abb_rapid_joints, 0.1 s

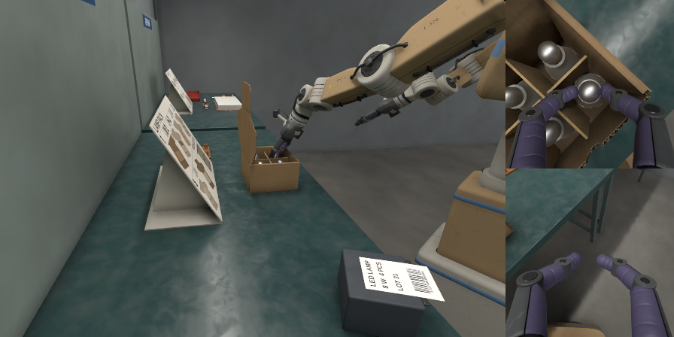R joints 47 19 -97 102 35 -80 151, 463 -93 176, 77 1 -64, 2 -100 0, 17, tips 0 -18 145, 0 16 146. L joints 47 -1 -33 32 -6 -53 140, 603 214 77, 46 12 -88, 26 -97 0, 26, tips 0 21 145, 0 -22 146. Torso joints 647. Base. Camera -32 917 422, 67 -63 -39, -68 -74 2
T_ROB_R: MoveAbsJ [47.2,19.3,-96.8,101.6,34.8,-80.3,151.2], vmax, fine, tool0;
T_ROB_R: g_MoveTo 17.3;
T_ROB_R: Set_thumb [0.0,-18.0,145.3];
T_ROB_R: Set_index [0.0,15.9,145.5];
T_ROB_L: MoveAbsJ [47.3,-0.9,-32.9,32.2,-6.3,-52.8,139.7], vmax, fine, tool0;
T_ROB_L: g_MoveTo 25.8;
T_ROB_L: Set_thumb [0.0,20.9,145.3];
T_ROB_L: Set_index [0.0,-21.5,146.3];
Set_torso [647.0];
Set_base [0.0,0.0,0.0];

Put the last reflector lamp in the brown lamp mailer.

T_ROB_R: g_MoveTo 21.7;
T_ROB_R: Set_thumb [0.0,-19.5,145.7];
T_ROB_R: Set_index [0.0,18.9,146.3];
T_ROB_L: MoveAbsJ [47.4,-1.1,-33.3,31.9,-6.1,-52.8,139.7], vmax, fine, tool0;
T_ROB_L: g_MoveTo 27.6;
T_ROB_L: Set_thumb [0.0,22.7,145.6];
T_ROB_L: Set_index [0.0,-20.9,146.2];
Set_base [-0.2,-0.1,0.0];
